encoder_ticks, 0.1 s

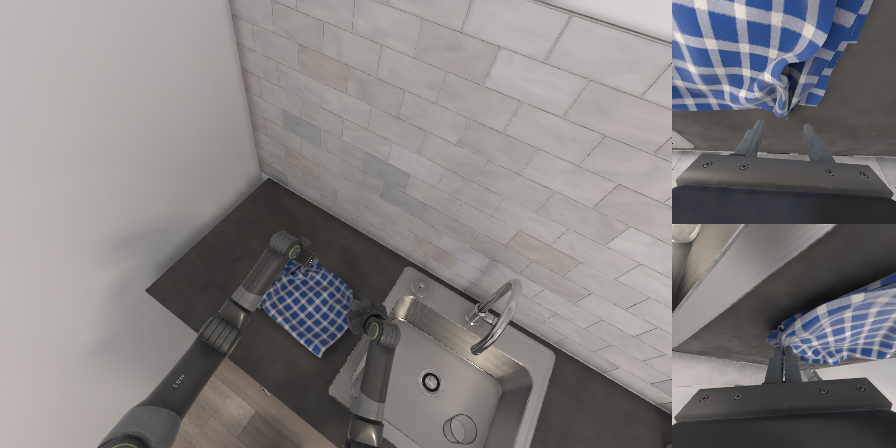R joints 53 -12 54 25 -69 -39, 708 102 230, 38 60 -71, -85 53 0, 2. L joints 52 22 56 23 -81 -6, 763 324 234, 46 -5 -89, 11 99 0, 55. Torso joints 760. Camera 313 -25 1267, 49 28 -83, 56 -83 6
2656,1909,2664,2333,1264,1604,2,2643,2298,2680,2307,1128,1984,55,760

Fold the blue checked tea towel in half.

2657,1909,2664,2333,1264,1604,0,2645,2296,2675,2306,1131,1984,51,760
